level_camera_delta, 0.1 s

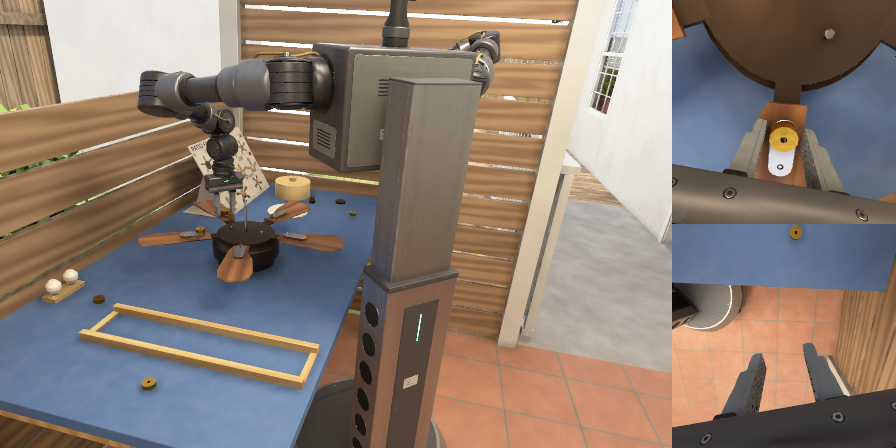R 272 370 1642, 0 100 0, -3 0 100, 40. L -329 552 1379, 1 100 0, -84 1 -54, 37. Base. Camera 1436, 2 39 92, 100 -6 0

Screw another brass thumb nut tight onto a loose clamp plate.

R500500500 L500500500499432500500 B500500500
